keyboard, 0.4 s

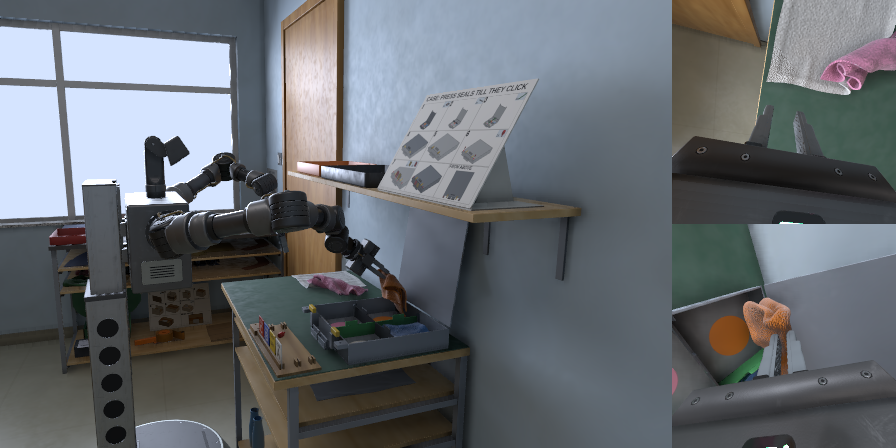R 159 432 1546, 74 61 28, 57 -79 22, 10. L -214 462 2023, 24 97 5, 34 -4 -94, 30. Base. Camera 1381, 0 17 99, 100 -1 0

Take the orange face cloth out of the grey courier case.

R> a30 r29 i1 e2 l2 x1
